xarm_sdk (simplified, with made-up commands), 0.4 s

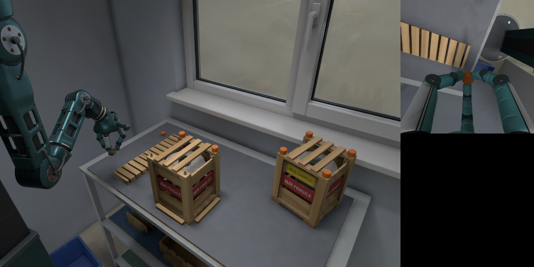R 354 24 179, 0 2 -100, -89 46 1, 19, tips 0 -16 152, 16 9 152, -16 9 152. Base. Camera -281 -651 775, 77 36 -53, 40 -92 -4
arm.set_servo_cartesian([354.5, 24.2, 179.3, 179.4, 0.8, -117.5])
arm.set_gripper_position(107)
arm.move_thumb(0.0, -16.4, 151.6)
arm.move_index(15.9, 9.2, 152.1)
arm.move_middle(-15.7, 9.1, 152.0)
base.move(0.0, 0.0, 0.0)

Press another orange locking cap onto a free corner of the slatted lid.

arm.set_servo_cartesian([338.4, -64.4, 237.1, 179.6, -0.2, -136.1])
arm.set_gripper_position(24)
arm.move_thumb(0.0, -8.6, 148.3)
arm.move_index(4.6, 2.6, 146.1)
arm.move_middle(-3.6, 2.6, 146.0)
